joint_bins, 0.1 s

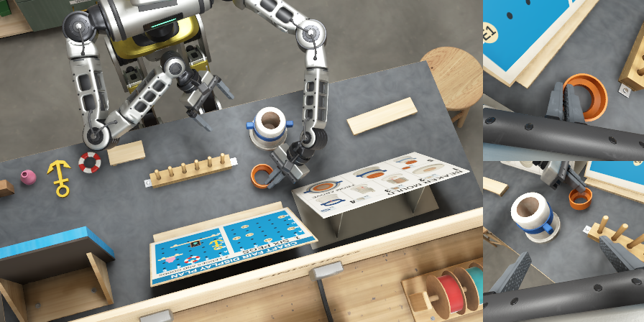R joints 67 14 -69 130 -142 97 61, 370 64 147, 57 42 -71, 59 -81 0, 110. L joints 90 34 -111 61 -37 50 -72, 603 136 41, 18 -66 -73, -97 -26 0, 5. Torso joints 390. Base. Camera 971 -182 1662, -27 15 -95, 39 92 4

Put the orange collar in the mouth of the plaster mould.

128 128 128 128 128 128 128 255 139 135 126 141 125 128 139 0 128 128 128 128
